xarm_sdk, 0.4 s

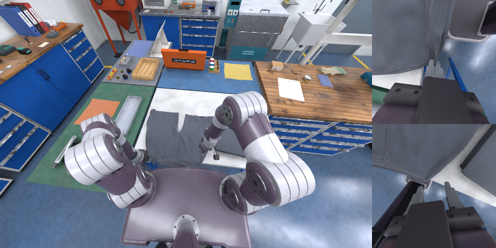R 301 -105 955, 0 1 -100, 52 -85 0, 53. L 258 275 841, 13 -17 -98, -99 7 -15, 3. Base. Camera 12 4 1691, 55 3 -84, 5 -100 0
right.set_servo_cartesian([300.8, -105.3, 954.9, -179.7, -0.5, 31.4])
right.set_gripper_position(484)
left.set_servo_cartesian([258.0, 275.1, 840.9, -171.4, -9.1, -95.2])
left.set_gripper_position(28)
base.move(0.0, 0.0, 0.0)

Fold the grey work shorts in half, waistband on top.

right.set_servo_cartesian([329.1, -111.4, 965.3, -180.0, 0.0, 19.8])
right.set_gripper_position(511)
left.set_servo_cartesian([257.5, 275.0, 841.0, -171.6, -9.1, -95.2])
left.set_gripper_position(0)
base.move(-0.1, 0.0, 0.0)
